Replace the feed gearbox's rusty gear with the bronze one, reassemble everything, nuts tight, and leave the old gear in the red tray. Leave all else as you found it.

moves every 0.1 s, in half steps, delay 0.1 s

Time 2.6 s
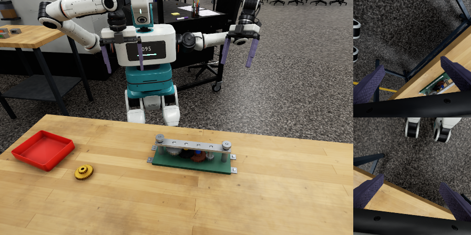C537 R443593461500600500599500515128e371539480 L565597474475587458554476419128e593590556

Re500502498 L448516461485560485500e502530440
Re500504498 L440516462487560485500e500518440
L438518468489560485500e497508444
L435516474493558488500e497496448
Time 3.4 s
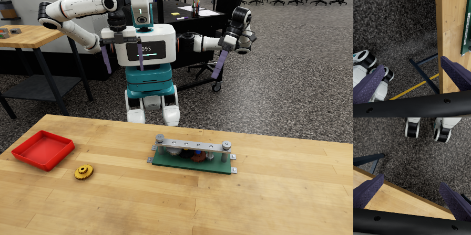C537 R443593460500600500599500515128e372540480 L538605462463589474468462413128e591591532

L454514495497548484500e488468463
L458512497497546484500e488462469
L466512500497542484500e488462473
L472512500497540484500e485460475
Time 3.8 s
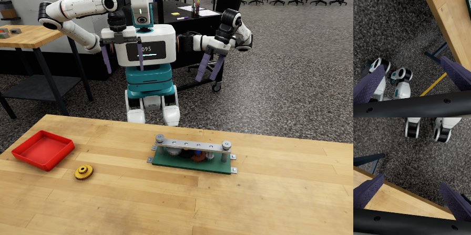C537 R443593460500600500599500515128e372540480 L529607461468593485435467432128e588583524

L478510501499538482500e485458479
L486508501499534482500e485458483
L492508504499532484500e485460487
L496508504501530484500e487460491
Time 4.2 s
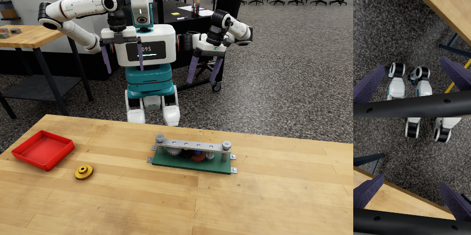C537 R443593460500600500599500515128e372540480 L526610462477597492415477453128e585574520

L500506504501526484500e484460493
L504506504501522484500e486462497
L508504502501520486500e486464499
L510502503503518488500e486466501
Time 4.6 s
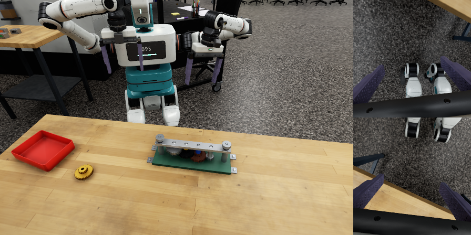C537 R443593460500600500599500515128e372540480 L526611462488599497406488469128e582565519

L510502503503514488500e488470501
L512500503501512490500e490474503
L512500503500510492500e492478505
L510500503502508492500e492480504
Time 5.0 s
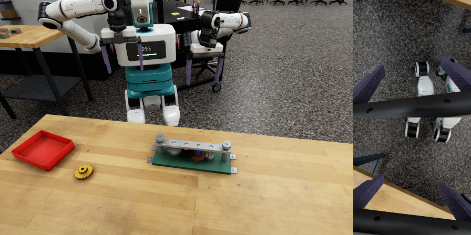C537 R443593461500600500599500515128e371540480 L529611463496600499402496479128e579559520

L508498500502508494500e492482502
L506498500500506494500e494486504
L506500502
hold
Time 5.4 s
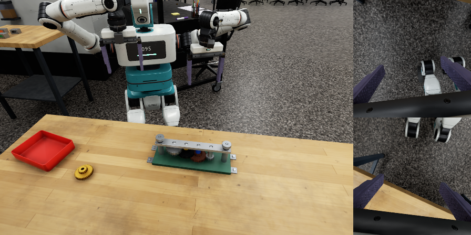C537 R443593460500600500599500515128e371540480 L530611463500600500401500483128e578556520

hold
hold
B501500501
B506500507
B514500518
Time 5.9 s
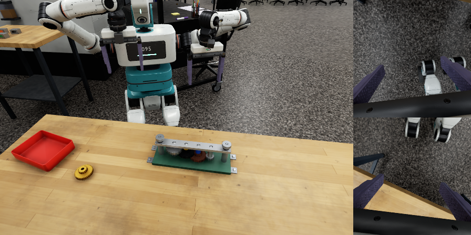C537 R443593460500600500599500515128e372540480 L531611463500600500402500482128e578556520

B524501530
L502502498 B534501542
B542502552
R502502498 L502502500 B548503560
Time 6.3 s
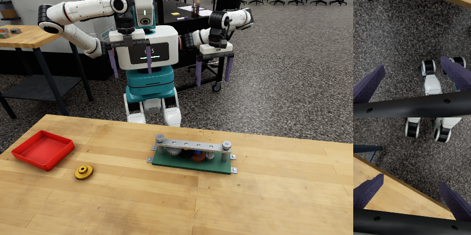C537 R458593445500600500596500528128e385540455 L545611460500600499405500470128e584557522

B553503566
R504500500 L502500500 B556503571
B559504575
B560505576
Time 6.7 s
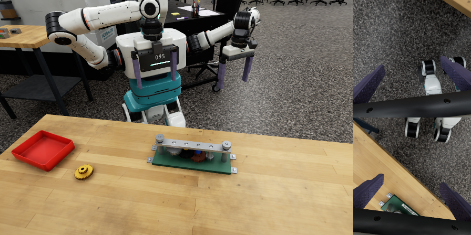C537 R487593425500600500588500548128e414540418 L569611457500600500413500450128e594557527

B559504574
B556504571
B552503566
B547503559
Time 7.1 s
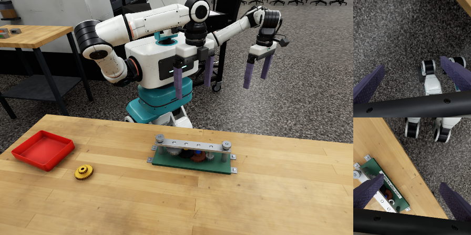C537 R522593411500600500575500566128e451540389 L594611461500600499426500432128e603557535

B540502550
B532502541
B523501530
R498498500 B514500518
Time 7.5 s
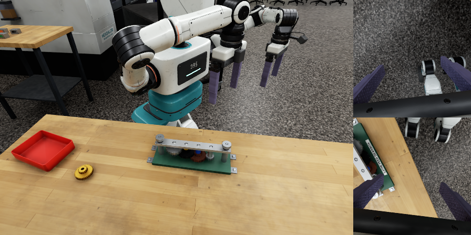C537 R543593406500600500566500575128e476540375 L608611465500600500436499423128e607557540

R496500500
L498498498 B500500494
R498498500 B499500481
B500500470
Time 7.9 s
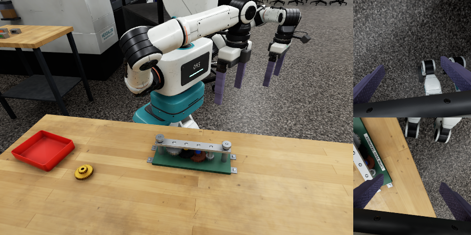C537 R542593405500600500567500574128e475540375 L608611463500600499435500424128e609557537

R498500498 L500502498502502500500 B501500460
L498500498 B501500450
L498500498500500500500 B500500441
B500500435
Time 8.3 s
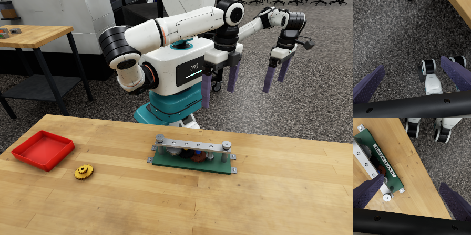C537 R532593399500600500576500565128e464540377 L605611448500600500425500433128e614556524

R498500500 B500500430
B500500426
B500500424
R500500500 B500500424
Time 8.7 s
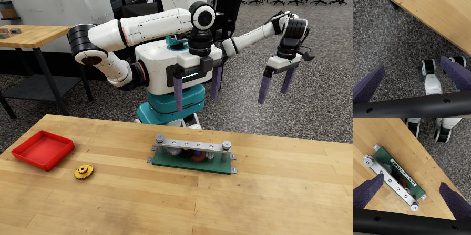C537 R510593392500600500590500544128e436540388 L593611421500600500411500454128e620556490

B500500427
B500500431
B500500436
B500500444
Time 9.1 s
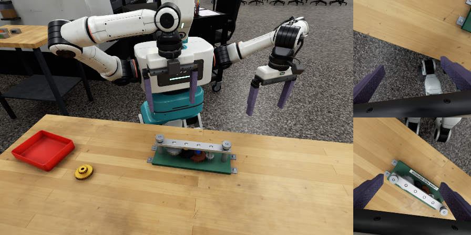C537 R490593390500600500597500524128e417540403 L577611401500600500403500474128e619556462

B500500453
B500500462
R502500500 B500500473
L502500500 B500500485
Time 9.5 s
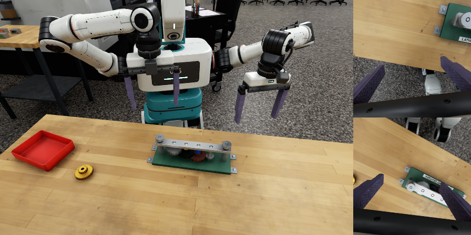C537 R478593391500600500599500512128e408540412 L566611391500600500401500486128e615556447

hold
R502500500
hold
hold
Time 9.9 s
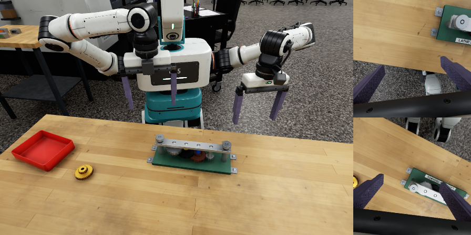C537 R478593391500600500599500511128e407540413 L566611391500600500401500487128e615556446

hold
R502504496500544500460 L479498483500514500460
R502508492500586500460e507480516 L456494463500530500460
R503510488500600500460e509476523 L435490446500544500460
R505510490500602500460e511476523 L424488437500552500500
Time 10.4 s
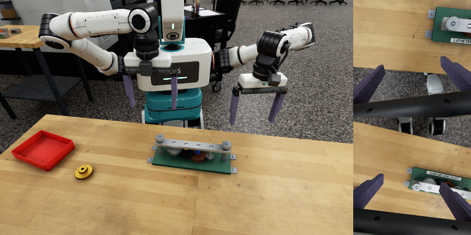C537 R478594390500600500595500470116e409536416 L559610385500600500400500502118e608554437

R505510490500602500460e513476523 L420490433500554500460
R503510488500600500460e513476523 L422490435498554502460
R503510490500600500470e515478523 L437492448498544502479
R505510490498602500500e515482519 L456494461498532500500
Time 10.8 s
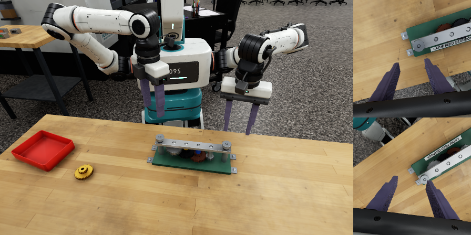C537 R479597388500600501547501412046e412531421 L542608371500600501409500542046e592552423

R505510490498602500500e509492509 L477496479498516500500
R505510490500600500500e504502496 L492498494
R505510488500600500500e506500494
R505510488500602500500e506500496
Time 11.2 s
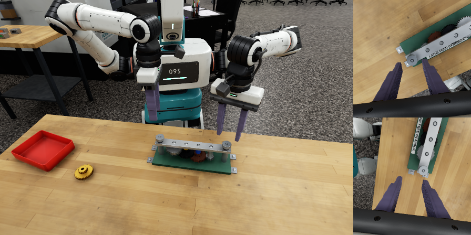C537 R480599386500600500471500404046e415530421 L538607368500600500414500551046e589552421

R503510490500602500500e502504494
R503512490500602500500e504502496
R503510490498602500500e506500498
R505510490498600500500e504504494
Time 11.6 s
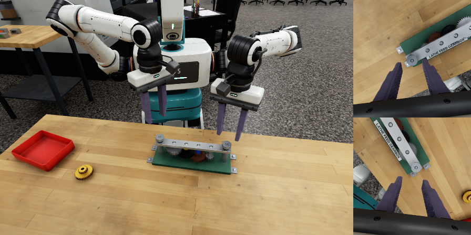C537 R481601383500600500412500452046e416531420 L538607368500600500414500551046e589552421

R505510490500600500500e506502494
R505510490500602500500e508500496
R505510490500602500500e504504492
R503510490500602500500e506502494
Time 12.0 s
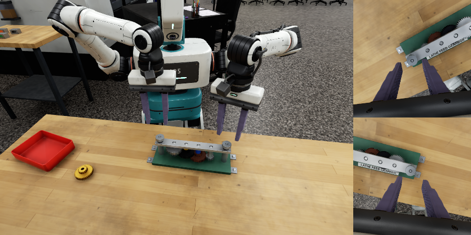C537 R482604381500600500404500527046e417531419 L538607368500600500414500551046e589552421

R503510490500602500500e508498496
R503510490500602500500e508500496
R505510490500602500500e510498499
R505510490500594500500e508504495
